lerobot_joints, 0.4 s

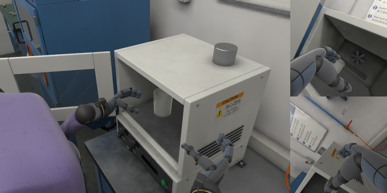R joints 20 41 6 124 -107 40 -98, 501 -253 397, 28 95 11, 96 -28 -4, 83, tips 17 -11 104, 26 92 107, 7 92 107. L joints 25 13 -33 131 -28 -72 110, 522 117 307, 80 -55 -24, -60 -78 -17, 74, tips 17 5 106, 26 -85 107, 7 -85 107. Torso joints 370. Camera 131 -544 834, 46 70 -55, 84 -55 -1
{"right_j1.pos": 20.0, "right_j2.pos": 41.0, "right_j3.pos": 5.6, "right_j4.pos": 124.2, "right_j5.pos": -106.6, "right_j6.pos": 40.3, "right_j7.pos": -97.6, "right_grip.pos": 100, "right_thumb_x.pos": 16.7, "right_thumb_y.pos": -10.8, "right_thumb_z.pos": 104.2, "right_index_x.pos": 26.3, "right_index_y.pos": 91.7, "right_index_z.pos": 106.6, "right_middle_x.pos": 7.2, "right_middle_y.pos": 91.7, "right_middle_z.pos": 106.6, "left_j1.pos": 25.1, "left_j2.pos": 12.6, "left_j3.pos": -33.5, "left_j4.pos": 131.2, "left_j5.pos": -28.0, "left_j6.pos": -71.5, "left_j7.pos": 109.7, "left_grip.pos": 90, "left_thumb_x.pos": 16.6, "left_thumb_y.pos": 5.0, "left_thumb_z.pos": 105.6, "left_index_x.pos": 26.3, "left_index_y.pos": -85.1, "left_index_z.pos": 106.7, "left_middle_x.pos": 7.2, "left_middle_y.pos": -85.1, "left_middle_z.pos": 106.7, "t1.pos": 370.3}

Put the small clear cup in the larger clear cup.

{"right_j1.pos": 20.1, "right_j2.pos": 41.0, "right_j3.pos": 5.6, "right_j4.pos": 124.2, "right_j5.pos": -106.7, "right_j6.pos": 40.3, "right_j7.pos": -97.6, "right_grip.pos": 100, "right_thumb_x.pos": 16.7, "right_thumb_y.pos": -10.8, "right_thumb_z.pos": 104.2, "right_index_x.pos": 26.3, "right_index_y.pos": 91.7, "right_index_z.pos": 106.6, "right_middle_x.pos": 7.2, "right_middle_y.pos": 91.7, "right_middle_z.pos": 106.6, "left_j1.pos": 22.9, "left_j2.pos": 12.5, "left_j3.pos": -45.0, "left_j4.pos": 139.9, "left_j5.pos": -38.1, "left_j6.pos": -81.4, "left_j7.pos": 112.1, "left_grip.pos": 90, "left_thumb_x.pos": 16.5, "left_thumb_y.pos": 4.1, "left_thumb_z.pos": 105.7, "left_index_x.pos": 26.3, "left_index_y.pos": -85.3, "left_index_z.pos": 106.7, "left_middle_x.pos": 7.2, "left_middle_y.pos": -85.3, "left_middle_z.pos": 106.7, "t1.pos": 370.1}
